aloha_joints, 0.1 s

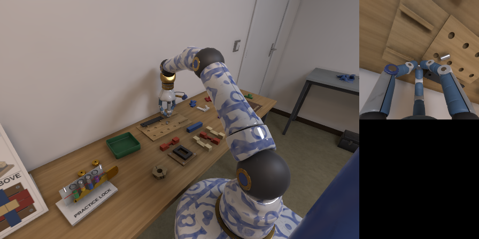R joints 19 54 6 60 -6 67 -106, 640 -164 34, -1 0 -100, -5 100 0, 7, tips 0 -12 146, 10 5 146, -10 5 147. Torso joints 516. Base. Camera -22 335 529, 63 -56 -54, -64 -77 5
[0.329, 0.949, 0.108, 1.042, -0.097, 1.166, -1.850, 0.05, 0.000, -0.012, 0.146, 0.010, 0.005, 0.146, -0.010, 0.005, 0.147, 0.516, 0.000, 0.000, 0.000]

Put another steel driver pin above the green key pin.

[0.297, 0.892, 0.070, 1.066, -0.059, 1.197, -1.854, 0.00, 0.000, -0.003, 0.142, -0.003, -0.002, 0.139, 0.003, -0.001, 0.139, 0.517, 0.000, 0.000, 0.000]
